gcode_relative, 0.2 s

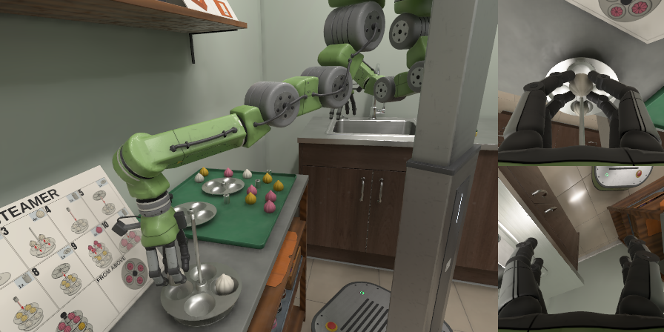R 410 -341 212, 0 0 -100, 0 100 0, 126, tips 18 -74 147, 18 74 147, -18 74 147, -18 -74 147. L 150 746 79, -7 -8 -99, 74 -67 0, 18, tips 19 17 146, 18 -17 146, -18 -17 146, -18 17 145. Base. Camera -345 974 490, 70 -63 -33, -69 -73 -5

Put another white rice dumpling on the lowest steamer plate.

T2 G91 G1 X-0.7 Y-0.3 Z-13.8 A0.0 B0.0 C0.0 S15.2
